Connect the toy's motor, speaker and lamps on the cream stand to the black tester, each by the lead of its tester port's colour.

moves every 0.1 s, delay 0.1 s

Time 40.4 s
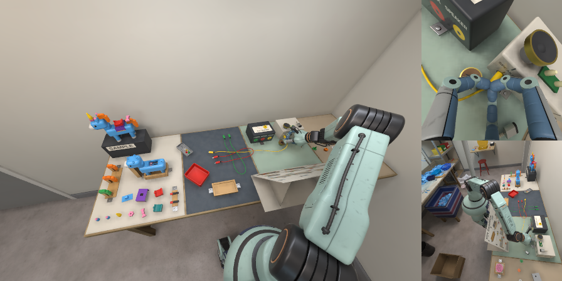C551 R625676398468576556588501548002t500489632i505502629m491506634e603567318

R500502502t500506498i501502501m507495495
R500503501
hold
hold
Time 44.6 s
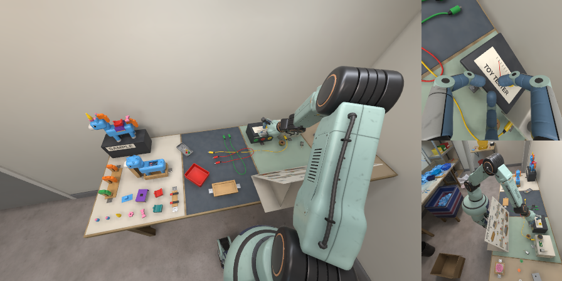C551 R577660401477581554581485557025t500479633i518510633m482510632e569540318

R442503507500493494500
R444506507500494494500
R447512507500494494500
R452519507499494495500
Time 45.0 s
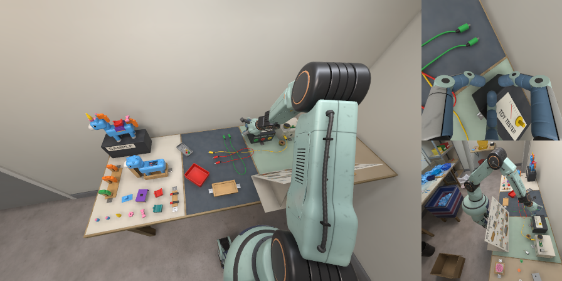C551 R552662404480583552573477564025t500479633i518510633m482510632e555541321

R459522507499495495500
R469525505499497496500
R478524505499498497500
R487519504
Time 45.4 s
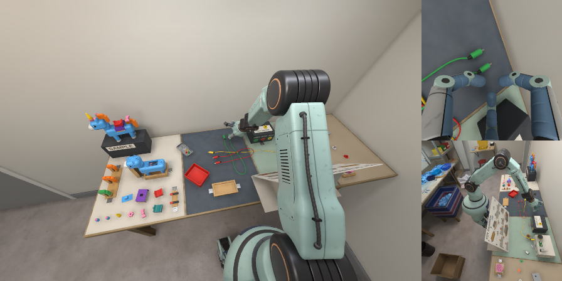C551 R536673406483585550568474569025t500479633i518510633m482510632e546549326

R494514503499499500500
R498509502
R500505501
hold
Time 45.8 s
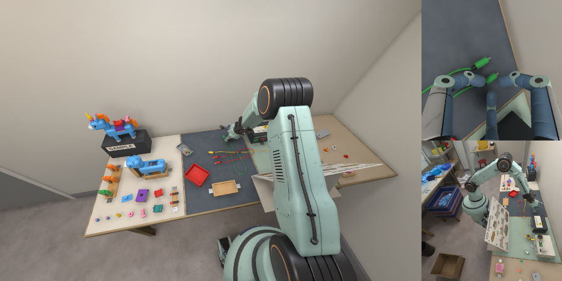C551 R533678407483586548567474570025t500479633i518510633m482510632e545553328

hold
hold
R501502501
R501505501
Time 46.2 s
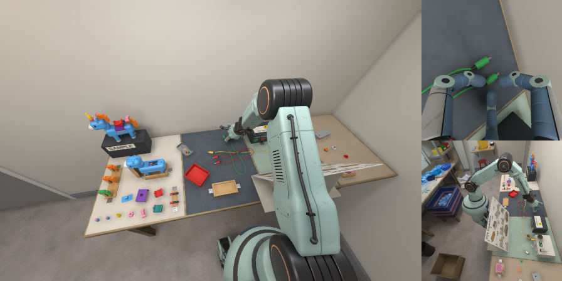C551 R533679408482586549566474570025t500479633i518510633m482510632e546553328

R501508500
R502510500500500499500
R502511500
R500511500
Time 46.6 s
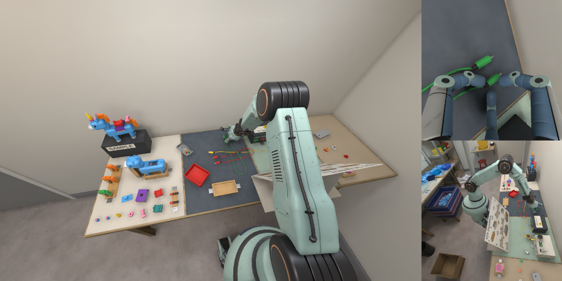C551 R534683408483586548566473570025t500479633i518510633m482510632e546556330

R500508500
R500508500t500504500i495497499m504498500
R500508501i495497500
Rt500503501
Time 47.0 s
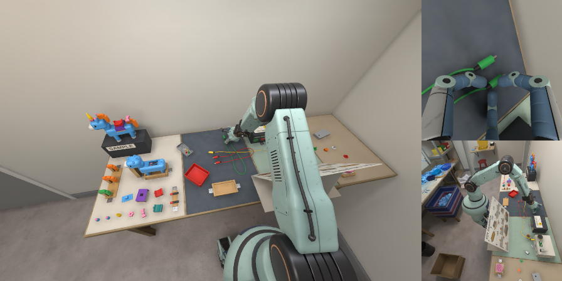C551 R534684408482586548567474570019t500483631i516509632m485510632e546557331

Rt500503501i500501500m503497500
Rt500503501m503497500
Rt500504500m503497500
Rt500504501i501500501m503497501
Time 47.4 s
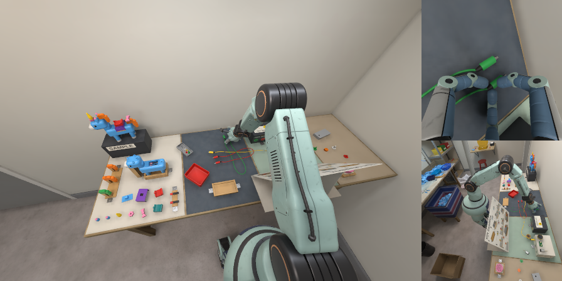C551 R533684407482586548567474570015t500486632i516510632m489508632e546557331

Rt500504501m499499501
Rt500504500m499500500
Rt500504500m498500500
Rt500504500
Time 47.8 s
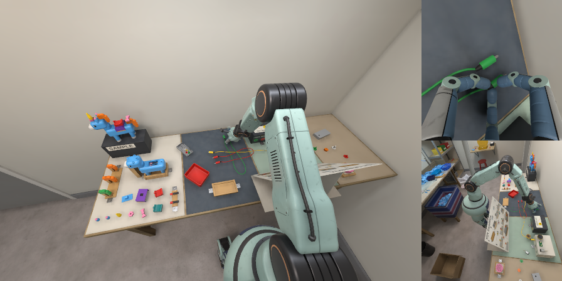C551 R534684408483586548566474570012t500489632i516509632m489507632e545557331

Rt500500499i499500500m501499500
Rt500502498i495498498m504497498
hold
hold
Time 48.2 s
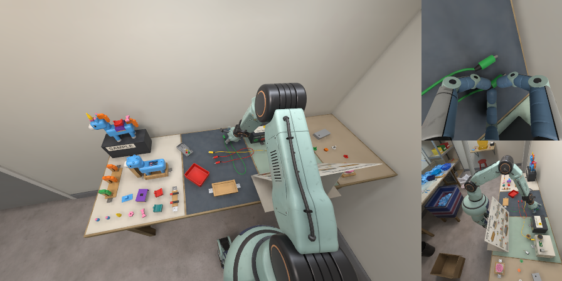C551 R534684408483586549567473570010t500489632i514508630m490506632e545557331

R501501502
R501496502
R500490502
R500487501t500503498i499499500m504497497
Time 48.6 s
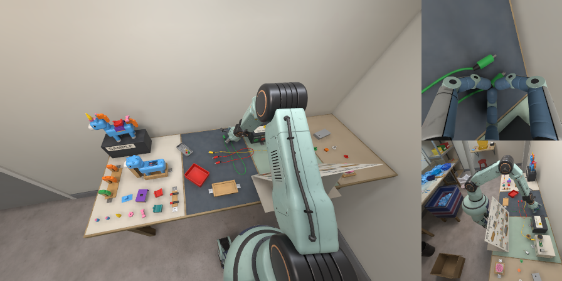C551 R534682408483586548566473570008t500490632i512507630m491506632e545556329

R500488500t500504498i499499500
R500491500t500505497i498498499m505496496
R500494500i497498499m506496496
R500497500t500504498i499499500m505496497
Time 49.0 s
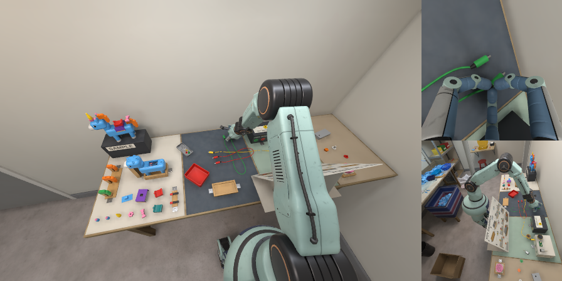C551 R534678408483586549566473570006t500491632i510506629m491507632e546553328

R500498500
Ri499500500m506495496
Rt500505497i498499499m507495495
hold
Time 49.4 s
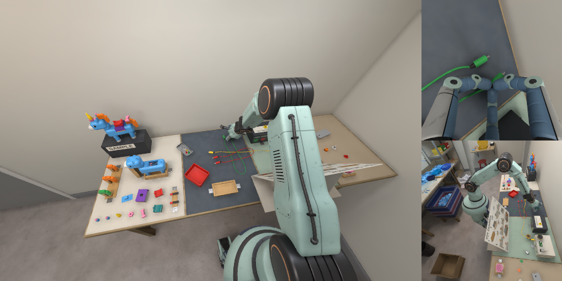C551 R534677408483586549566473570005t500491632i510506629m491507632e546552328

Rt500506497
Rm507494495
hold
hold
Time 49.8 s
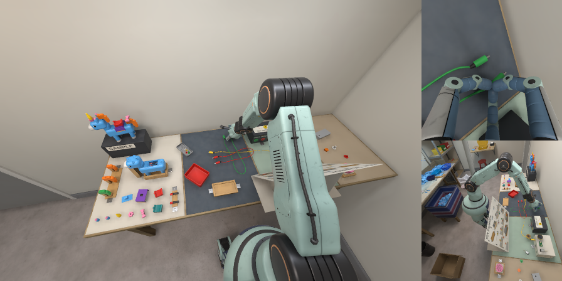C551 R534678408483586549566473570003t500492633i508505628m492507633e546552328

Rt500504498i501501502m505495497
hold
hold
R503497497t500505496i499499500m506494495
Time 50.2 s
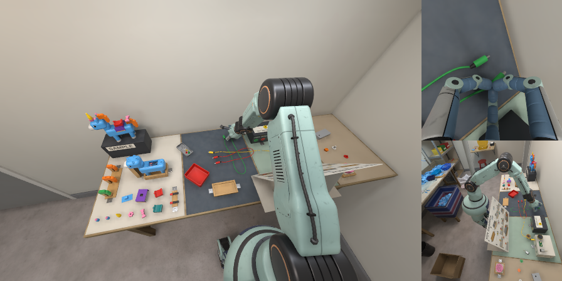C551 R534678408483586549566473570003t500492633i509505629m492507633e546552328

R506493493t500506496i498499499m507493494
R512488486499499500500i498498499m508493494
R519485480498499500500
R526485473497500499500t500504497i501500501m506494496
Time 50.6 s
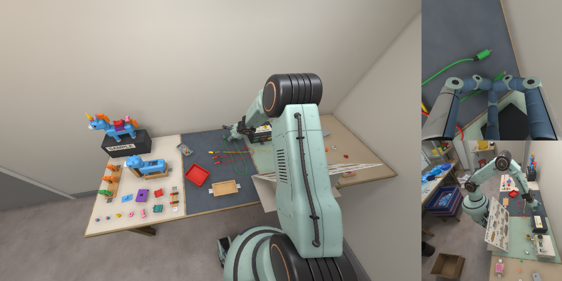C551 R539673402483586547566474571002t500492633i508504629m492507633e549546324

R530487467497501499500t500505497i500500501
R535490464497502500500t500506496i499499500m507493494
R540494465496502500500t500507495i498499499m508493493
R544498471496503499500t500508495i497498498m510492492
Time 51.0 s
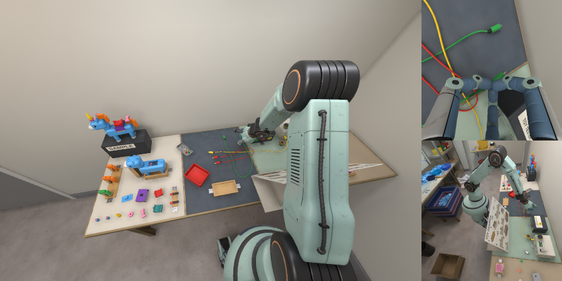C551 R555668388484588544567477570002t500492633i508504629m492507634e557537317

R546501479498504499500t500508494i496498497
R549502488500504499500i497498498
R553501496501504499500t500507495i498499499m509492493
R555501502502504498500
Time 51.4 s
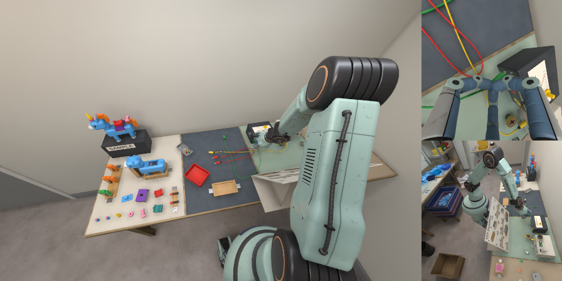C551 R576668382488589544571477567002t500493633i507505629m492508634e568537315

R556501506504505497500
R557502508504504497500
R557501508505503497500i498498499
R557501508505503496500
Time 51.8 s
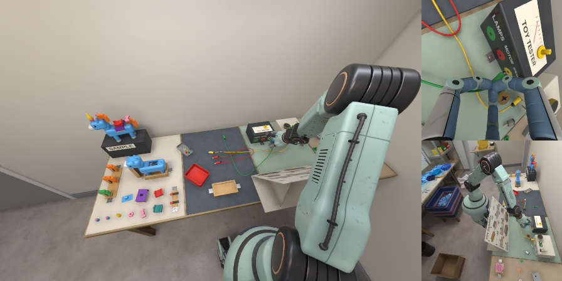C551 R601669384494586550573470561002t500493633i507505629m492508634e580541314

R557501508505503496500
R554501508505502496500
R553503508505502495500
R545506508505501496500
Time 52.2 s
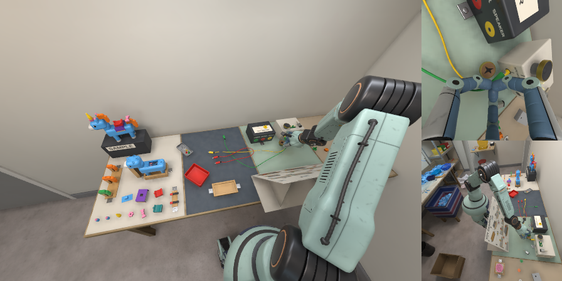C551 R625670388500583556573462556002t500493634i507504629m492508634e592547313

R536509508504501497500t500508494i497498497m510491491
R525511508503500497500t500507495i498498498m509492492
R515511508
R507510507m509492493
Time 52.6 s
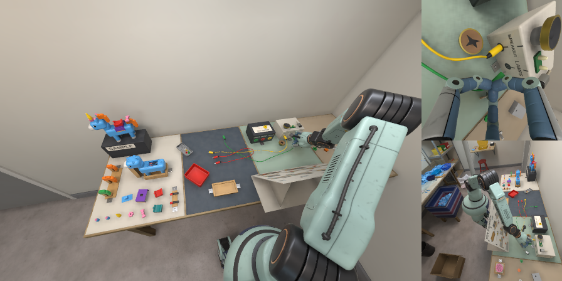C551 R637674391503580559572457555001t500493634i507504629m492508634e598555315

R502509506
R499506505501499499500
R499503503
hold
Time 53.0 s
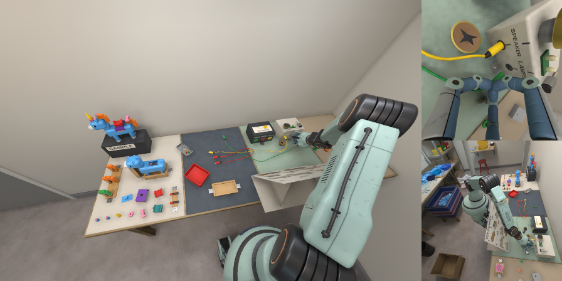C551 R638677393503580560571456555001t500493634i507504629m492508634e599558316

hold
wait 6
R499500502499501500500
R499501504
R499501505499501500500
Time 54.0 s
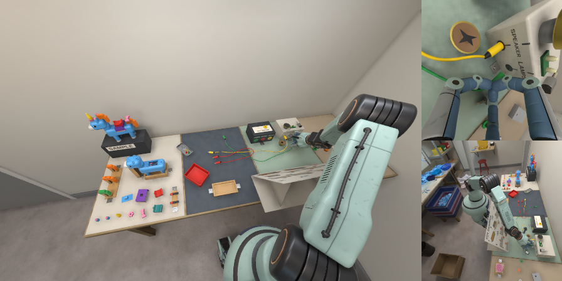C551 R637677394504580559571456555001t500493634i507504629m492508634e599558316

R499500505499501500500
R499500505
R499500505
R499500504
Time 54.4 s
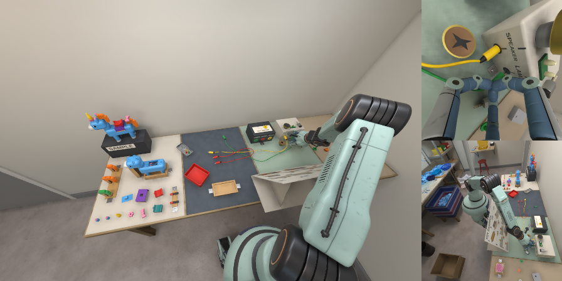C551 R637677396504581559572457554001t500493634i507504629m492508634e598559317

R499499504
R499500504t500508495i497498498m510491492
Rt500509494i496498498m511491491
R500500500t500510493i495497497m512490490
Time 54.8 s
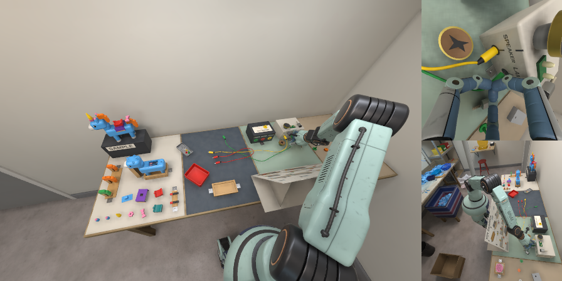C551 R637677397504581559572457554002t500493634i507504629m492508634e598560318

hold
hold
hold
hold
hold
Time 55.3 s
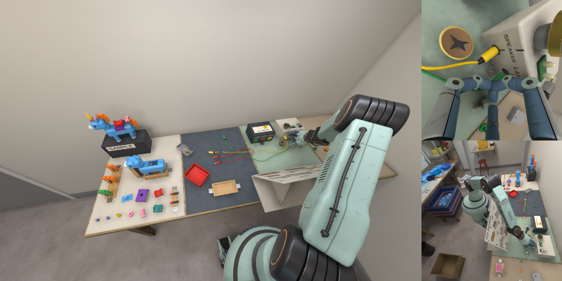C551 R637677397504581559572457554001t500493634i506504629m492508634e598559318

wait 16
R499500503
R499500506501500500500
R499500508
R498500509
R498500510
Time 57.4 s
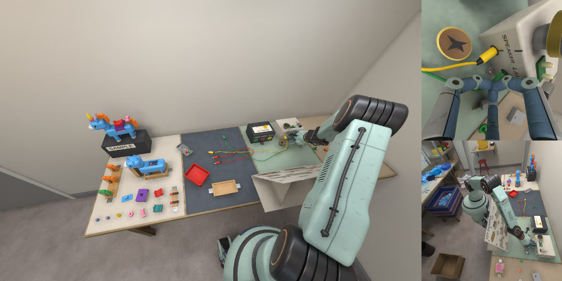C551 R637677398504581559572456554001t500492634i506504629m492507634e598560318

R497500512
R497500513
R497500514501500500500
R500501502500500500500
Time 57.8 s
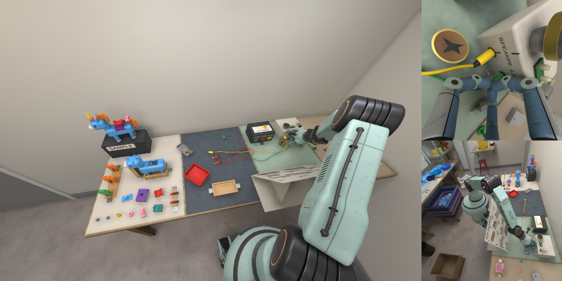C551 R637677400504581559572457554002t500491634i505503629m490506635e597561319

R500501501
hold
hold
hold
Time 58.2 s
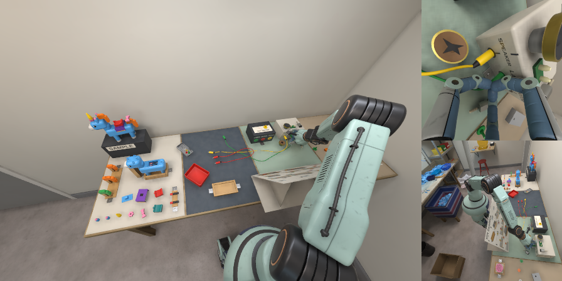C551 R637677399504581559572457554001t500492634i506504629m491507634e597560318

hold
hold
R500501501501500500500
R500501499
R500501498
